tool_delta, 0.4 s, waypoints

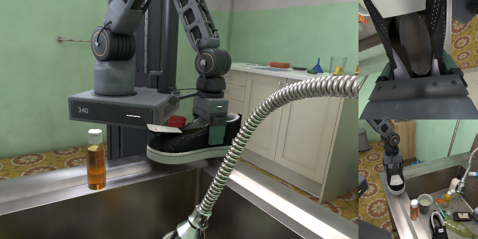R 87 230 685, 0 100 0, -38 0 92, 82. Camera 1096, 1 27 96, 100 -5 0

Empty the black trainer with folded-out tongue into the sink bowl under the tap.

R500500468500500500490
